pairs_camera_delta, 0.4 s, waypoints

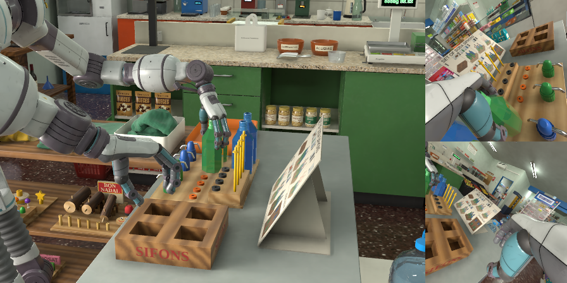R -131 108 1216, 29 86 42, 87 -42 25, 49, tips 22 23 153, 30 93 154, 6 93 154. L 1 -4 1972, 0 95 31, -56 -26 79, 70, tips 21 -12 153, 34 -102 155, 9 -103 155. Camera 743, 1 -95 -32

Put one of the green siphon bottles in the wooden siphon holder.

R: position x=+0 y=+0 z=+0 grip=+1 thumb thumb_x=+0 thumb_y=+0 thumb_z=+0 index index_x=+0 index_y=+0 index_z=+0 middle middle_x=+0 middle_y=+0 middle_z=+0 | L: position x=-2 y=-20 z=-12 grip=-18 thumb thumb_x=+2 thumb_y=-33 thumb_z=-5 index index_x=-1 index_y=+16 index_z=-1 middle middle_x=-1 middle_y=+17 middle_z=-3
